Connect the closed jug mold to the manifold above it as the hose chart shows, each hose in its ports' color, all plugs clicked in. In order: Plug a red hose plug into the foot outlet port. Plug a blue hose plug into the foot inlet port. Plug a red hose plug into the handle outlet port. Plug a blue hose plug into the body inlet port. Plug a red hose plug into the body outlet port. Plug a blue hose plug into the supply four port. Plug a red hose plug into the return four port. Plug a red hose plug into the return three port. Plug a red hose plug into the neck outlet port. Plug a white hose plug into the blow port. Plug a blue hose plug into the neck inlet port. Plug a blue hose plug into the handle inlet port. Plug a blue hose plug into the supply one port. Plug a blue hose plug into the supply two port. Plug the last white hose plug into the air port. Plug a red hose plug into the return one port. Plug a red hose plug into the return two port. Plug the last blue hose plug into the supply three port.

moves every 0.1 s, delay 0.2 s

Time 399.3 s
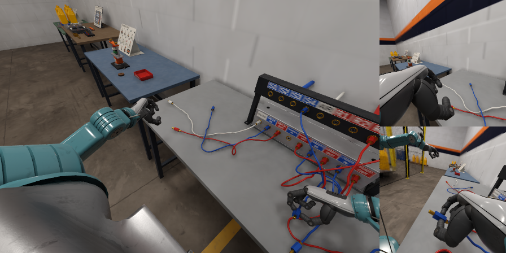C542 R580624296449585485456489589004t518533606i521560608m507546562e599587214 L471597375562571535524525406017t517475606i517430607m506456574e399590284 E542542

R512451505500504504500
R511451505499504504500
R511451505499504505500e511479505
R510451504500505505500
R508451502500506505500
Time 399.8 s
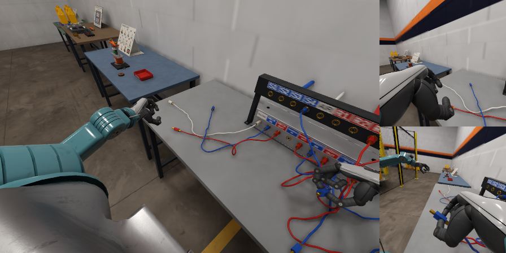C542 R586597298441580489465487593004t519533606i518560608m507546562e604577217 L471597375562571535524525406017t517475606i517430607m506456574e399590284 E542542

R506450500500506505500
R504450498499507506500
R500450497499507507500
R498451495500508508500
R497450494500509508500t501511494i503487493m500500501
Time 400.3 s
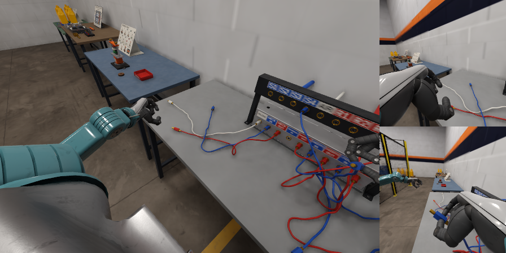C542 R589570299433574496477484596004t519533606i518560608m507546562e609568217 L471597375562571535524525406017t517475606i517430607m506456574e399590284 E542542

R497450493500509508500t501514493i503485491
R497450494499508508500t501516491i503483489e508482494
R497451494499508508500t502519489i502480487
R496450493500508508500t502521487i503479485
R496450493500509508500t503522485i505477483
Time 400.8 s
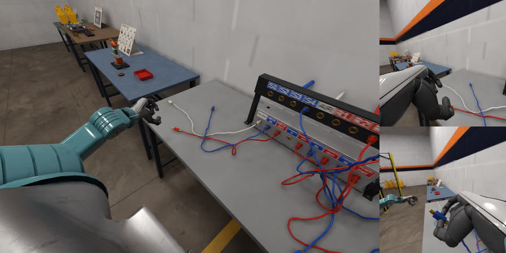C542 R587543296423564507495483598004t518533606i519560608m507546563e613560214 L471597375562571535524525406017t517475606i517430607m506456574e399590284 E542542

R496450493500509508500
R497450494499509507500
R497450494499508508500
R496450493500508508500
R496451493500509508500
